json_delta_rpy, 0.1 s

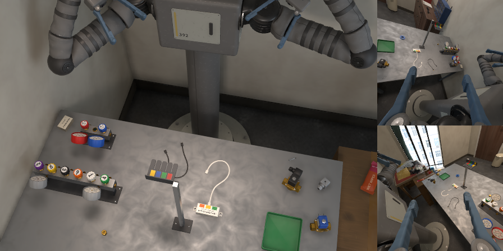R 268 -195 508, 43 74 -51, 86 -52 -3, 124. L 208 252 508, 60 -55 -58, -41 -83 37, 124. Camera 1253 271 1617, -50 -15 -85, -21 98 -5

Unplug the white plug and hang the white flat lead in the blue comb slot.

{"right": {"position": {"x": -0.1, "y": 0.0, "z": -0.1}}, "left": {"grip": 0.68}}
